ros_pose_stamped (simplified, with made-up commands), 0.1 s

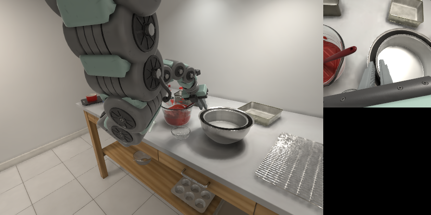R 676 141 1045, 60 -8 -80, 20 -95 24, 13. Base. Camera -40 -237 1391, 67 63 -40, 67 -74 -5
pose: {position: {x: 0.6757, y: 0.1407, z: 1.0451}, orientation: {x: 0.938, y: 0.135, z: 0.308, w: 0.086}}
gripper: {position: 0.0129}
base: {forward: 0.0000, left: 0.0000, turn_left: 0.000}

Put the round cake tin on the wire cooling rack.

pose: {position: {x: 0.6797, y: 0.1407, z: 1.0381}, orientation: {x: 0.938, y: 0.136, z: 0.308, w: 0.086}}
base: {forward: 0.0000, left: 0.0001, turn_left: 0.000}
